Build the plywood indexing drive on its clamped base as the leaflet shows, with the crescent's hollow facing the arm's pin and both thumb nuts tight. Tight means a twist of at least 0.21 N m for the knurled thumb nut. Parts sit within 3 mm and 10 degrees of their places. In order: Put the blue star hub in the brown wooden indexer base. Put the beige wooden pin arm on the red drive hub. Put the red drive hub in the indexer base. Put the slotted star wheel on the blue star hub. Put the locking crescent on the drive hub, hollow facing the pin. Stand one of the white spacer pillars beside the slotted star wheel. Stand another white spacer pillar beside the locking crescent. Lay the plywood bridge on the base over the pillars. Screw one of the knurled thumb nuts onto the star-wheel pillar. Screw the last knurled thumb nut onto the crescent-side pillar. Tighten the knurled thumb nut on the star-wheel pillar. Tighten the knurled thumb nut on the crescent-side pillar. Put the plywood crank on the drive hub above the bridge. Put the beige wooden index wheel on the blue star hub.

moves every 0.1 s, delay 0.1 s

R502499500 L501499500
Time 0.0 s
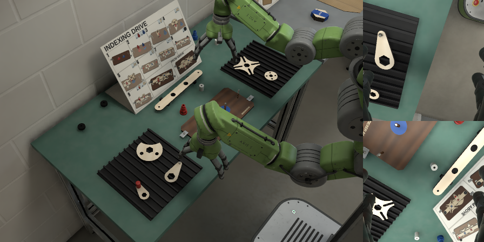C552 R529726508494600494400494505126t518426647i518574647m482574647r482426647e597694481 L514750406497600509588507453126t518574647i518426647m482426647r482574647e585715380

B503498500
B511494500
B522488500
R501501504 B531482501
B539478501
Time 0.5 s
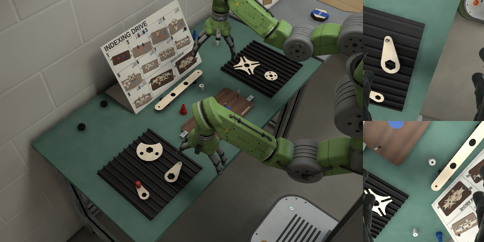C552 R527725513494600495400494505126t518426647i518574647m482574647r482426647e595693486 L512750412497599510588507453126t518574647i518426647m482426647r482574647e583715385

B544475500
B547474500
B546474501
B541476501
B536479500
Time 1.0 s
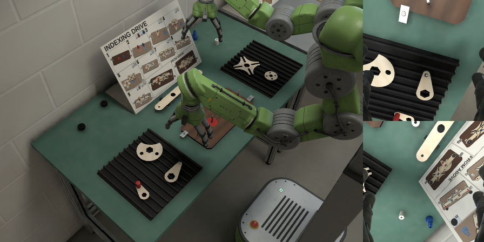C552 R517727542494600494400495505126t518426647i518574647m482574647r482426647e586694512 L502751440498600509588506453126t518574647i518426647m482426647r482574647e574715410

B528484500
B518490500
hold
hold
hold
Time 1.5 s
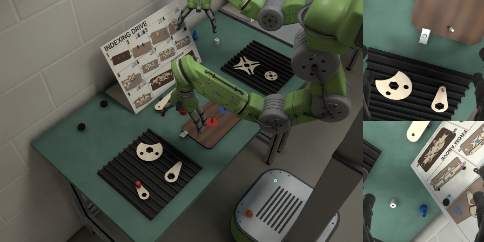C552 R513727554494600494400494505126t518426647i518574647m482574647r482426647e582694526 L498750452498600509588506453126t518574647i518426647m482426647r482574647e570715424

hold
hold
hold
hold
hold
